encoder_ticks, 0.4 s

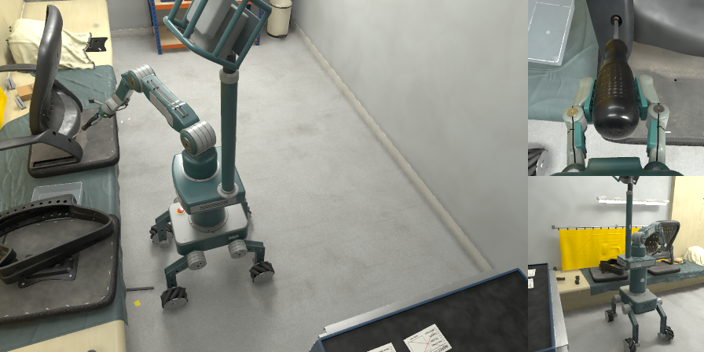R joints 63 70 70 82 46 47, 461 -551 333, 80 -1 -60, 5 -100 8, 31. Base. Camera 192 1013 1569, -28 -59 -75, -94 33 9
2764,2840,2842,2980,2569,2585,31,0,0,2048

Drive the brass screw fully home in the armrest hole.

2762,2845,2834,2978,2571,3198,0,0,0,2048
